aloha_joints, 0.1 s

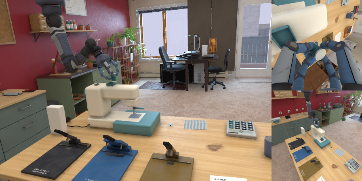R joints -43 13 120 3 -95 42, 357 326 1115, 44 42 -79, 89 -14 43, 30, tips 0 -22 145, 23 0 146, 0 24 146, -23 0 146. Torso joints 632. Base. Camera 1619 168 1345, -94 22 -26, 25 97 -7
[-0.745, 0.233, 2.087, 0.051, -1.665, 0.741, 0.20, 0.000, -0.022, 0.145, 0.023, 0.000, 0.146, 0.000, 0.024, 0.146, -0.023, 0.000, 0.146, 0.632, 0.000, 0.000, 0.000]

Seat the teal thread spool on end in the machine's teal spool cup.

[-0.730, 0.143, 2.234, -0.009, -1.724, 0.797, 0.10, -0.001, -0.011, 0.140, 0.007, 0.004, 0.139, 0.002, 0.008, 0.138, -0.004, 0.000, 0.136, 0.632, 0.000, 0.000, 0.000]
